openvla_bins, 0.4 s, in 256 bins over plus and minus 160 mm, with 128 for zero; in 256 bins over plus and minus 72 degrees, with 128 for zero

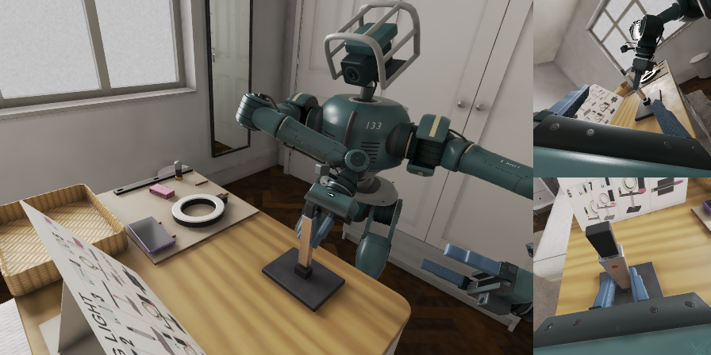R 94 136 671, -56 80 -21, -71 -33 62, 25. L 315 149 548, -87 -38 31, 13 44 89, 110. Base. Camera 1334, 4 -89 -45

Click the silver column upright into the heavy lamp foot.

127 146 137 128 128 128 29 128 128 128 128 128 128 255 128 128 128
